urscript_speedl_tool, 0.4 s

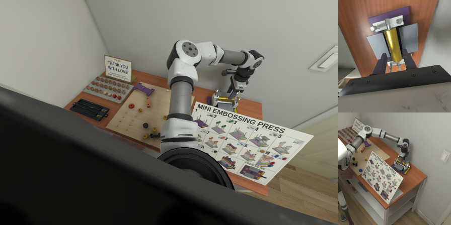R 370 518 481, 0 100 0, 13 0 99, 42. Base. Head 22 56. Camera 642, 0 83 56, 100 0 0

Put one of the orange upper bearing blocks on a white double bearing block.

speedl(in_tool([0.119, -0.014, -0.076, 0.00, -0.05, -0.02]), a=5)
rq_move(32)
set_base([0.000, 0.000, 0.000])
set_head([0.00, 0.00])
